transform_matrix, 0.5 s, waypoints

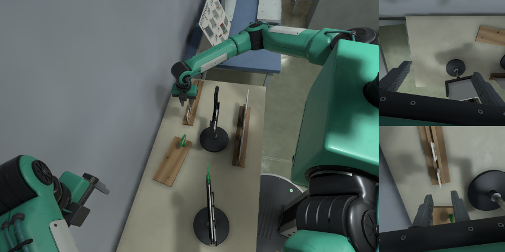R 609 -174 157, -1 0 -100, -98 -19 1, 32. L 544 424 515, 0 0 -100, 0 -100 0, 110. Base. Camera 273 397 996, 27 -46 -84, -91 -40 -8
right matrix: 0.188 -0.982 -0.010 0.609 -0.982 -0.188 -0.004 -0.174 0.002 0.010 -1.000 0.157; gripper: 0.032
left matrix: 1.000 0.000 -0.002 0.544 0.000 -1.000 0.000 0.424 -0.002 0.000 -1.000 0.515; gripper: 0.110
base: 0.000 0.000 0.000

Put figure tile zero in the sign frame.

right matrix: 0.197 -0.980 -0.003 0.614 -0.980 -0.197 -0.003 -0.175 0.003 0.004 -1.000 0.106
left matrix: 1.000 0.000 -0.003 0.544 0.000 -1.000 0.000 0.424 -0.003 0.000 -1.000 0.515
